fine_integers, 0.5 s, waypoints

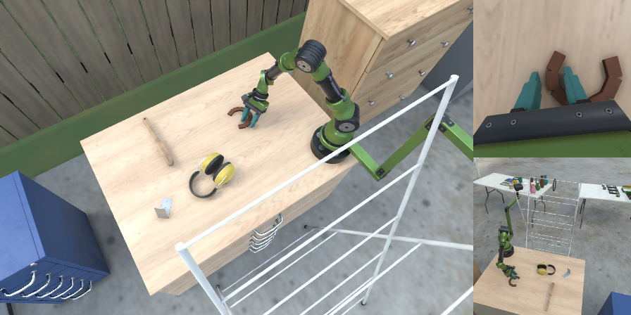R 235 -284 18, 48 15 -86, 29 -96 0, 40. Camera 674 303 1106, -25 -38 -89, -84 54 0
23538,-28412,1819,-29263,-4341,-7883,3960

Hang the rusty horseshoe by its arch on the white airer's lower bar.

23520,-28427,1754,-29266,-4339,-7862,171
